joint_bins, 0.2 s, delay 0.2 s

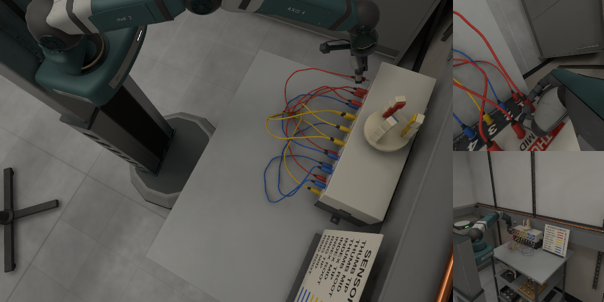R joints -20 76 42 44 -79, 748 221 127, 33 -51 -80, 4 85 -52, 1, tips 17 35 106, 18 57 108, 7 46 62. Torso joints 809. Base. Camera 642 -305 945, -22 25 -94, 94 33 -13

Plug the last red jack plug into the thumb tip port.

129 132 120 132 126 1 128 128 128 128 128 128 128 128 128 128 128 128 128
